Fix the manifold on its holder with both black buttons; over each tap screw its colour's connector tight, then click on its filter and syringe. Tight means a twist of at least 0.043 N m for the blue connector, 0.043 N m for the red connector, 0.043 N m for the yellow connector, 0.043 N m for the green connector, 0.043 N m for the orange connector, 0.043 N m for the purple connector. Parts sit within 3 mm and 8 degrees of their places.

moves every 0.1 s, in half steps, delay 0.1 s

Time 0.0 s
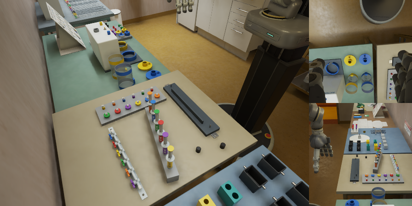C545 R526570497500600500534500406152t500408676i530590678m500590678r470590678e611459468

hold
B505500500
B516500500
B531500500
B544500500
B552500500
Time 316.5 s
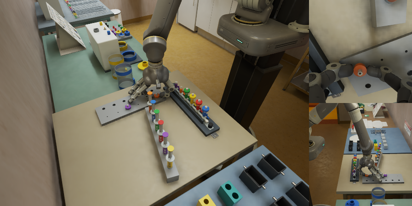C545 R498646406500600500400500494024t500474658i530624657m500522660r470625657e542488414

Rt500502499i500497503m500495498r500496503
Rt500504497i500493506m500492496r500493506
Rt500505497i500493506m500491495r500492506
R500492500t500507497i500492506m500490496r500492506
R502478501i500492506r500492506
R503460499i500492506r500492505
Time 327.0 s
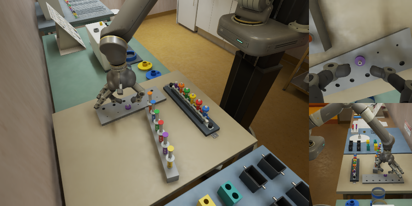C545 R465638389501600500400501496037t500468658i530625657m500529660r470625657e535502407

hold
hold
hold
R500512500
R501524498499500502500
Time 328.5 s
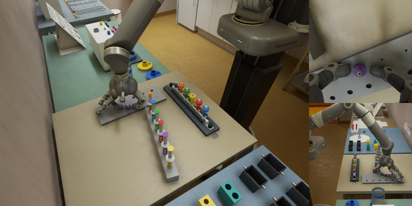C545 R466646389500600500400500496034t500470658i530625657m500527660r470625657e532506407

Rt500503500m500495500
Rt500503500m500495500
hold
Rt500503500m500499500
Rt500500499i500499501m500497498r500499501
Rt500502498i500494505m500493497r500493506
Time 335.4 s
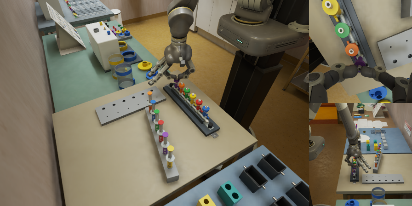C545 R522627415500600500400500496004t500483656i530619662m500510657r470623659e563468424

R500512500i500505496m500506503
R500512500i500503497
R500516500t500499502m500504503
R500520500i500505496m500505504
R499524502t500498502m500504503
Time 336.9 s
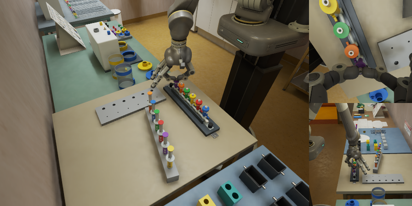C545 R522628415500600500400500496004t500485653i530610668m500512655r470611668e562469424

R501488503t500496499m500503499
R502484501t500495500m500505500
R498472499t500492502i500505496m500508502r500504497
R498454496t500492504i500507494m500509504r500506495
R497440491t500493504i500508494m500507504r500507494
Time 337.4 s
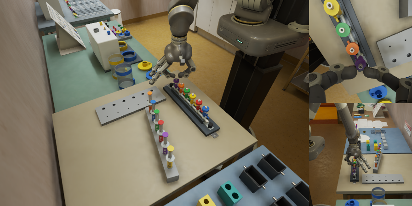C545 R522622415500600500400500497016t500479654i530617663m500518656r470618663e568465426

R486430474t500495503i500506495m500505503
R474426452t500497502r500503497
R462442430501500498500m500502501
R453464412i500501499r500501499
R449484402r500501499e479526441
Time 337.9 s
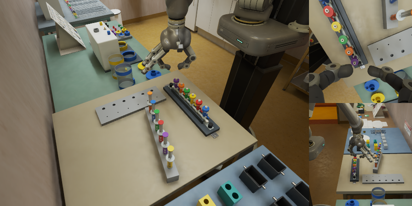C545 R515605402500600500400500497029t500473657i530624657m500525660r470624657e575463426

R449496399500502500500
R452502406
R454504413
R458506425
R466510435
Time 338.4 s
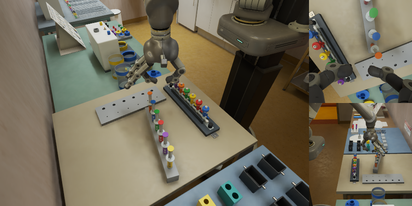C545 R502604376501600501400501498029t500472658i530624657m500525660r470624657e568473410

R475514447
R479518460
R485518476
R493518488
R498512496
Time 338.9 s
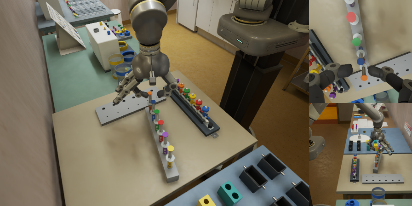C545 R496608365501600500400501498029t500472658i530624657m500525660r470624657e563479404

hold
hold
R502514501500502500500
R502528501500504500500
R500540500
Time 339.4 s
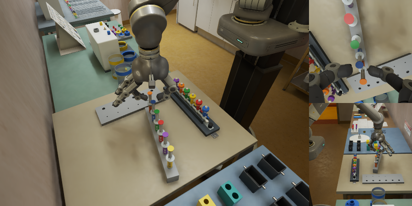C545 R495610364500600500400500499029t500472658i530624657m500525660r470624657e562480403

R499546502
R502544501
R500536500
R500526500
R500518500
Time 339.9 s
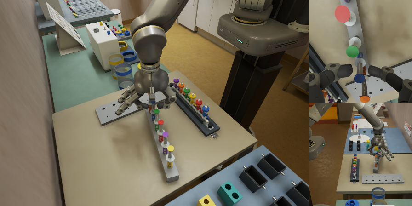C545 R495623364500600500400500500029t500472658i530624657m500525660r470624657e558486399

hold
hold
hold
hold
Rt500504500m500496500
Rt500505500m500495500
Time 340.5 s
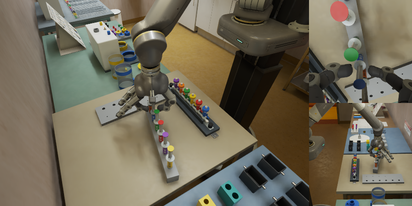C545 R495624364500600500400500500029t500473658i530624657m500525660r470624657e558486399

hold
Rt500504500m500495500
Rm500495500
Rt500503500
Rt500503500m500495500
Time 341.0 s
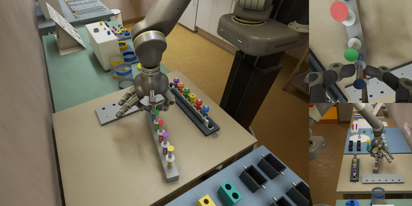C545 R495624364500600500400500500016t500478658i530624657m500518660r470624657e558486399

Rt500504500m500495500
Rt500504500m500495500
Rt500504500m500495500
Rt500500499m500499500
Rt500502498i500497503m500495497r500497503
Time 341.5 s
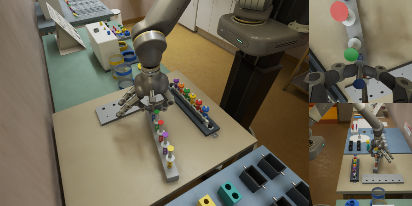C545 R495624364500600500400500500007t500482658i530624657m500512661r470624657e558486399

Rt500506496i500493506m500490494r500495505
Rt500508495i500493506m500487492r500493506
R500498500i500492506r500492506
R500484500t500509496i500492506m500487493r500492506
R500466500i500492506r500492506
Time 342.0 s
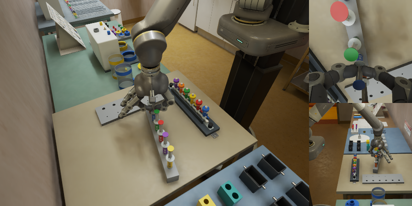C545 R495623364500600500400500500005t500483657i530615665m500511659r470615665e558486399

R502448501i500492505r500492505
R502430501t500508496i500492505r500492505
R513412502i500492505r500492505
R529404503i500492505r500492505
R559414505502500501500r500492504
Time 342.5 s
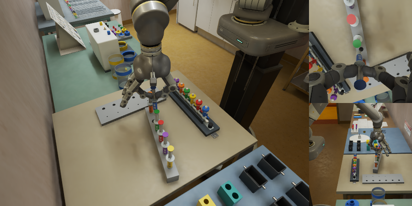C545 R499602364500600499400500500004t500483657i530603673m500511659r470603673e567475407

R585432508
R604460509502500501500
R613482510503500502500r500496502
R610496510503500502500
R603504508
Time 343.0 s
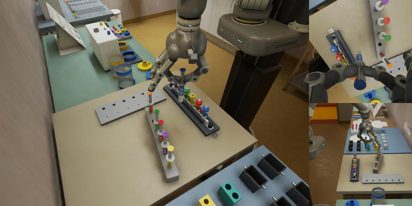C545 R526592367497600501400497500004t500483657i530599675m500511659r470595676e586462420

R588508508502500501500
R575512506
R559518505
R541524503503500499500
R522526503
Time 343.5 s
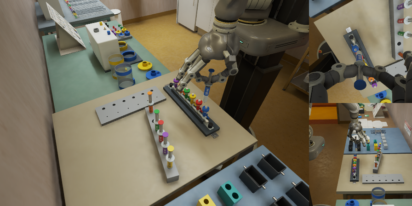C545 R545596368496600502400496500004t500483657i530599675m500511659r470594677e592460424

R507522500
R500512500
R499504502
hold
hold
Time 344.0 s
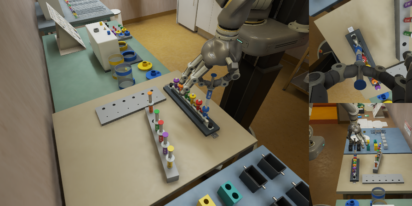C545 R546599368496600502400496500004t500483657i530599675m500511659r470594677e592460422

hold
R500502500
R500506500
R500508500
R500508500
R500510500
R500510500
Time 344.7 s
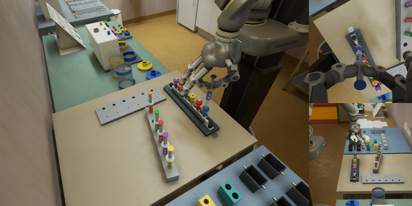C545 R546601368496600502400496500004t500483657i530599675m500511659r470594677e592461421

R500510500
R499510502
R501510503
R502514501
R500518500t500507498i500500499e502508482
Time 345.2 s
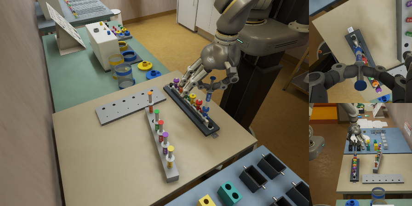C545 R546603368496600502400496500004t500484656i530599675m500511659r470594677e591461419

R500520500
R500520500t500507497i500499500
R501520503i500496502
R501524503
R499526502
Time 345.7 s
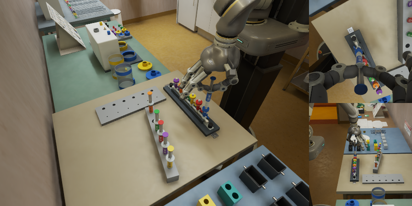C545 R546604368496600502400496500004t500484655i530598675m500512658r470594677e591462417

R501530503
R501532503
hold
R497500498500500500500
hold
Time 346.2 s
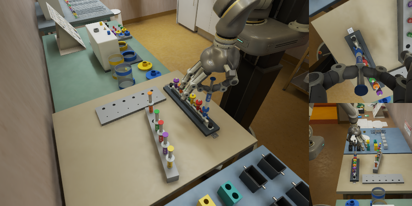C545 R546605368496600501400496500005t500484653i530595677m500512656r470594677e591462417

hold
hold
hold
hold
R502502501t500507498m500488495
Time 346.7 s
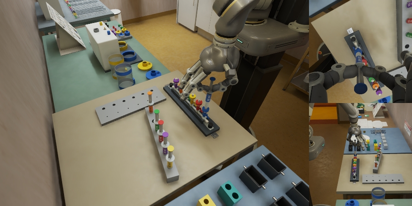C545 R546604368496600501400496500004t500483655i530595677m500511658r470594677e591462418

R502496501500502500500t500506499m500490496
R501494498500512500500t500505499m500492497
R501494498500520500500t500504499m500493497
R500496500500514500500
Rt500504498m500493496
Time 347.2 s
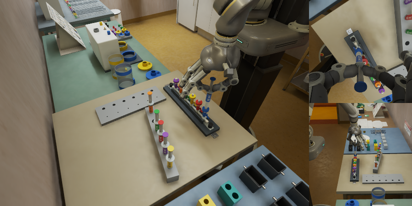C545 R546604368496600502400496509005t500483657i530595677m500512660r470594677e592462418

Rt500503498m500494497
hold
Rt500502499m500496498
R500498500500502500500t500501499m500498499
Rt500499500m500501500
R500496500500502500500t500498500m500502500
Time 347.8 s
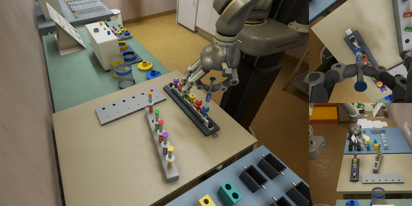C545 R546603368496600502401496511007t500482658i530595677m500512661r470594677e592462418

R500494500t500497500m500503500
R502484501t500495500m500504499
R502470501t500490500i500515492m500512499r500515492
R500452500i500522487r500522487
R497438498t500495500i500522486r500522486
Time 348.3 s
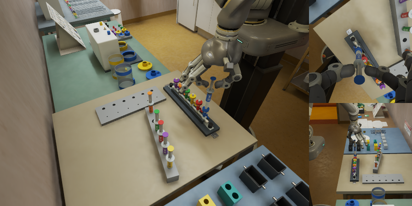C545 R546596368496600501401496512026t500474658i530607670m500523660r470606671e594460423

R477434487i500514490m500503500r500516489
R454438472i500509492r500510492
R429460456499498497500i500506495r500506495
R412482445i500504496
R405496440499498497500r500502498
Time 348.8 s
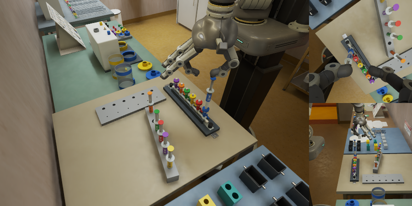C545 R534583360497600501401497511030t500472658i530624658m500526660r470623658e592460424

R405502440499496497500
R409516442i500505496
R414532446498498499500i500505496
R429552456
R447566468
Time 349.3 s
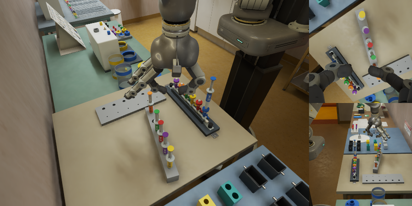C545 R509587344500600501400500509030t500472658i530623658m500526660r470624657e577473404

R467570481497500501500e470544459
R482566488
R492558495
R497548498
R500534500
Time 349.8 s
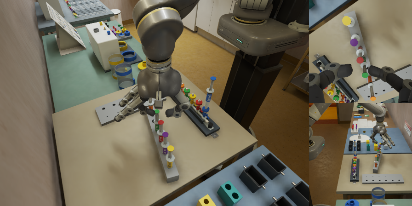C545 R502605340501600501400501508030t500472658i530625657m500526660r470624657e568485393

R500522500
R500510500
hold
hold
hold
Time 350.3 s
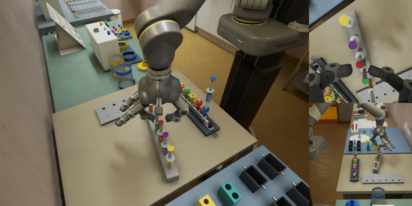C545 R502609340500600500400500509030t500472658i530625657m500526660r470624657e567487392

hold
R499514502500498500500
R499530502
R500542500
R500546500
R500542500
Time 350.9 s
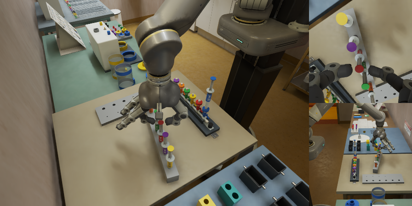C545 R502616340500600501400500508030t500472658i530625657m500526660r470624657e564491389

R502536501
R500526500
R500518500
R499510502
hold
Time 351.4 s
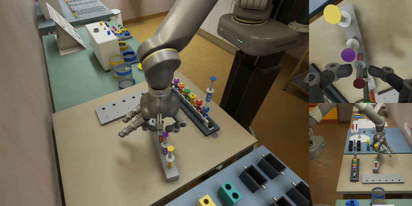C545 R502624340500600500400500508030t500472658i530625657m500526660r470624657e563494387

hold
hold
Rt500505500m500495500
hold
Rm500495500
Rt500503500m500495500
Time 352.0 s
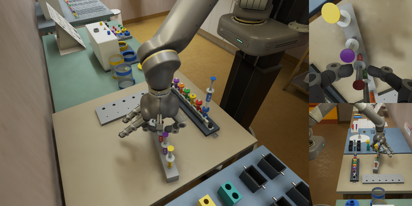C545 R502625340500600500400500508024t500475658i530625657m500522660r470624657e563494388

Rt500503500m500495500
Rt500503500m500495500
Rt500504500m500495500
Rt500504500m500495500
Rt500504500m500495500
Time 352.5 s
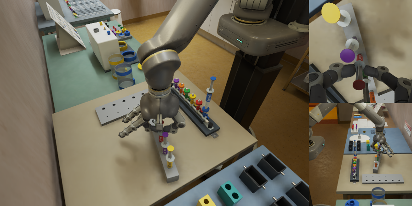C545 R502624340500600500400500508013t500479658i530625657m500516660r470624657e563494388

Rt500504499m500495500
Rt500500499m500499499
Rt500503498i500498501m500495497r500497503
Rt500506496i500495505m500490494r500493506
Rt500508495i500493506m500487492r500493506
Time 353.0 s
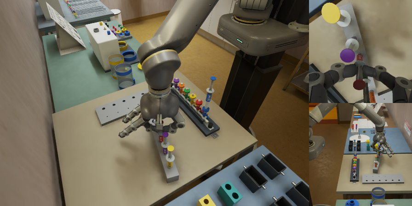C545 R502624340500600500400500508007t500481658i530624658m500512660r470624657e563494388

R500490500i500492506m500488493r500492506
R500476500t500509496i500492506m500487493r500492506
R502458501i500492506r500492506
R502440501i500492505r500492505
R503420502t500508496i500492505r500492505
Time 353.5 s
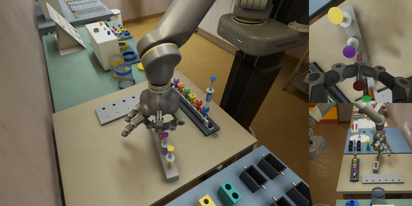C545 R502618340500600500400500508004t500483657i530612667m500511659r470611668e565489390

R507406507i500492505r500492505
R520400520i500492505r500492505
R536404536i500492504r500493504
R555422551502500501500
R570448565
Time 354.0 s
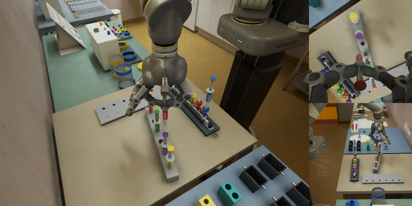C545 R506594344500600500400500508004t500483657i530600674m500511659r470600674e573477400

R579472576503500502500i500496501r500498500
R582490580
R581502577504502501500r500498501
R577510572504502501500r500498501
R566520563
